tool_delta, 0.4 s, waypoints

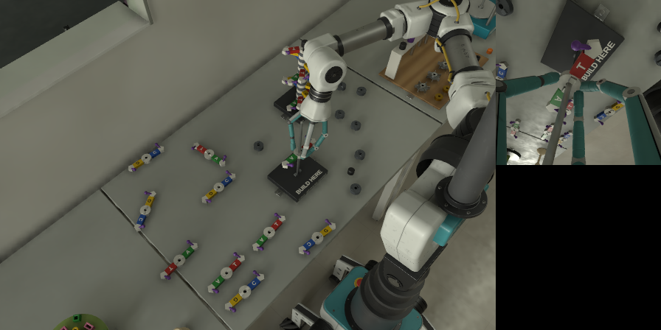R 106 1034 706, -17 95 -24, 72 -5 -69, 21, tips 0 -36 200, 6 4 200, -5 4 200. Base. Camera 1936, -5 84 55, 100 6 0

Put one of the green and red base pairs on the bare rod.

R532496603500500500486t500510499i497492498m503494498 B500500500
